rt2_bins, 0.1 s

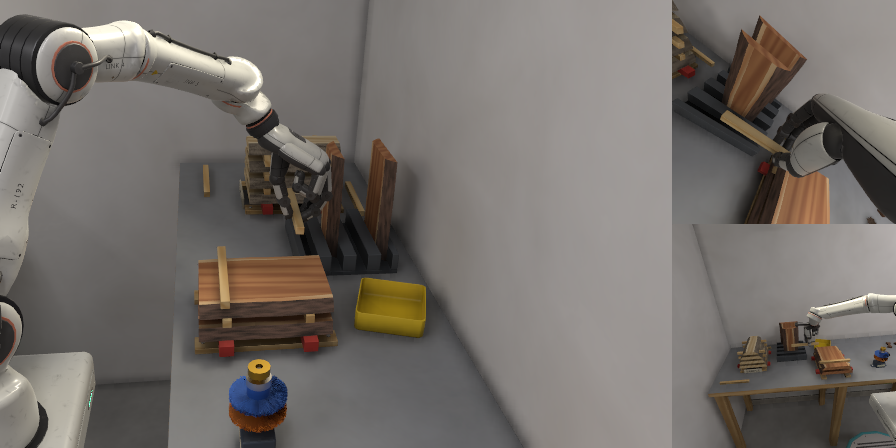R 562 454 167, -2 -2 -100, 100 -1 -2, 11, tips 21 48 177, 34 81 178, 9 80 179, -14 61 79, -31 60 73. Base. Camera 355 -755 741, 21 87 -44, 98 -20 8

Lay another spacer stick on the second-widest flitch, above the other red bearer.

0 129 109 129 128 128 128 255 128 128 128 128 128 128 128 128 128 128 128 128 128 128 128 128 128 128
